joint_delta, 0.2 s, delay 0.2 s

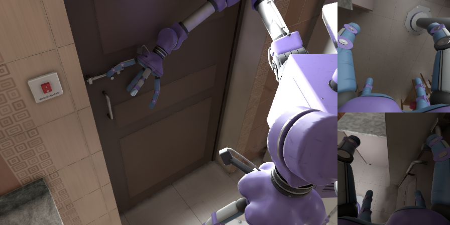R joints -21 123 112 0 19 -134, 642 -330 1148, 62 54 -57, 19 -81 -56, 195, tips 0 -110 179, 110 -2 179, 0 109 179, -109 0 179. L joints 24 146 122 -64 105 -106, 328 364 1351, 0 0 -100, 0 -100 0, 195, tips 0 110 179, 110 0 179, 0 -110 179, -110 0 179. Camera 518 587 1894, -3 -72 -69, -100 3 0

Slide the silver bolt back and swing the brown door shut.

R506489512457500554500t500500500i478514505m500500500r500500500 L500502501501499500500
